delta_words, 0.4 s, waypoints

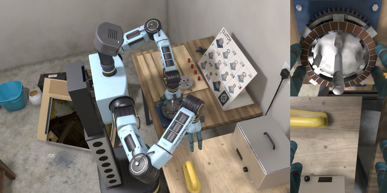R 115 1084 681, 0 100 0, -23 0 97, 112, tips 19 -66 131, 19 66 131, -19 66 131, -19 -66 131. L 52 1248 995, 0 100 0, 97 0 23, 100, tips 19 58 132, 19 -58 132, -19 -58 132, -19 58 132. Base. Camera 1335, -6 76 65, 100 8 0

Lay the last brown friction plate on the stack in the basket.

R right 0 tipaway 0t500500500i500500500m500500500r500500500 L down 2 open 8t500505500i500495500m500495500r500505500 B500500500
